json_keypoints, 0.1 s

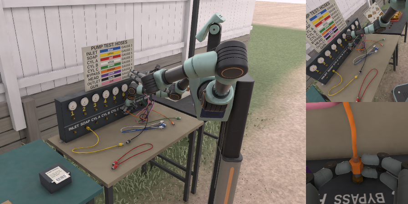R 538 -556 53, 22 -20 -95, 66 75 0, 13, tips 0 -16 129, 12 14 130, -12 14 130. L 351 98 554, 4 -94 -34, -91 11 -40, 126, tips 0 102 126, 12 -103 129, -12 -103 129. Base. Camera 333 1253 981, 0 -91 -42, -100 -2 3
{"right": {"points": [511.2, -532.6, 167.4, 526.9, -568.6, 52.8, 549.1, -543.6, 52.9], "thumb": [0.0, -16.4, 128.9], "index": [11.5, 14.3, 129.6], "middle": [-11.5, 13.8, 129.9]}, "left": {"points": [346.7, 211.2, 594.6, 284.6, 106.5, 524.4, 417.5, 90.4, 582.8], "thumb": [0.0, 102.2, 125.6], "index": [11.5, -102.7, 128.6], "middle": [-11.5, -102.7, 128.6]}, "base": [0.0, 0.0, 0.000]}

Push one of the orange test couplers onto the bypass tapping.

{"right": {"points": [515.8, -536.8, 167.3, 536.5, -568.3, 52.9, 549.8, -553.3, 53.0], "thumb": [0.0, -3.0, 121.2], "index": [11.5, 2.9, 123.6], "middle": [-11.5, 1.7, 123.2]}, "left": {"points": [346.6, 211.2, 594.6, 284.3, 106.5, 524.6, 417.4, 90.4, 582.7], "thumb": [0.0, 101.9, 125.3], "index": [11.5, -102.6, 128.4], "middle": [-11.5, -102.6, 128.4]}, "base": [0.2, 0.1, 0.000]}
